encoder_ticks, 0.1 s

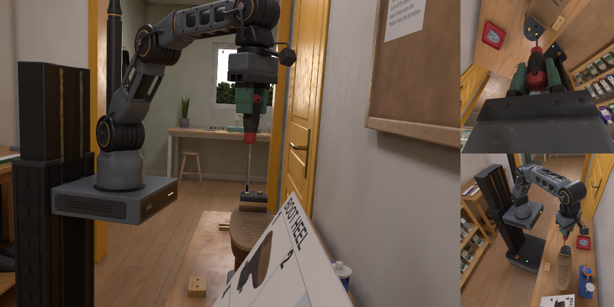R joints 32 31 58 0 91 1, 508 -280 376, 1 0 -100, -54 -84 0, 31. Torso joints 505. Base. Camera 637 -1035 390, -21 97 -14, 97 22 5
2412,2399,2705,2048,3083,2057,31,505,0,0,2048

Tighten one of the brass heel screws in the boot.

2410,2403,2699,2045,3087,1767,21,505,0,0,2048
